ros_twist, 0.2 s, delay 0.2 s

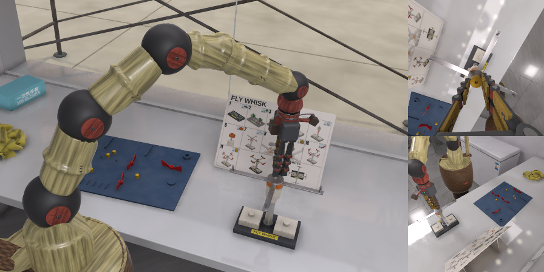R 546 -431 271, -1 1 -100, -86 -51 0, 29. Base. Camera -560 -587 1094, 78 29 -55, 37 -93 4

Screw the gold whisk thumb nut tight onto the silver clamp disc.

twist: {linear: {x: -0.001, y: -0.002, z: 0.000}, angular: {x: 0.00, y: 0.00, z: 0.00}}
gripper: {position: 0.020}
cmd_vel: {linear: {x: 0.000, y: 0.000}, angular: {z: 0.00}}
